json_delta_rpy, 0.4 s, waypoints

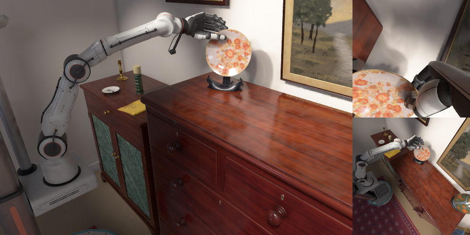R 860 -259 1464, 65 -71 -26, 75 67 3, 0, tips 22 57 176, 30 77 178, 6 75 177, -18 71 172, -39 75 155. Camera -141 -1214 1753, 53 72 -46, 79 -61 -6

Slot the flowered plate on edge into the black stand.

{"arm": {"position": {"x": 5.1, "y": 7.6, "z": -3.0}, "rotation": {"roll": 0.0, "pitch": 0.0, "yaw": -0.5}, "thumb": {"thumb_x": -3.1, "thumb_y": 19.1, "thumb_z": -7.2}, "index": {"index_x": -1.1, "index_y": -14.5, "index_z": -5.9}, "middle": {"middle_x": 0.6, "middle_y": -5.3, "middle_z": -2.8}, "ring": {"ring_x": 0.9, "ring_y": -1.3, "ring_z": -0.3}, "little": {"little_x": -0.1, "little_y": -0.1, "little_z": 0.0}}}
